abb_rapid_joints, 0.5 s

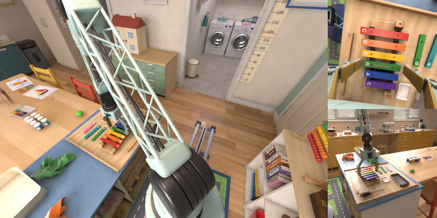R joints 25 50 121 1 8 61, 611 -270 823, 0 0 -100, 100 5 0, 156. Torso joints 214. Camera 17 136 1648, 32 -65 -69, -90 -44 0
MoveAbsJ [25.0,50.5,121.4,1.3,8.3,61.1], vmax, fine, tool0;
g_MoveTo 156.4;
Set_torso [214.1];

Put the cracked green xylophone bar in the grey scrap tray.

MoveAbsJ [25.1,50.5,121.5,1.3,8.1,61.5], vmax, fine, tool0;
g_MoveTo 122.4;
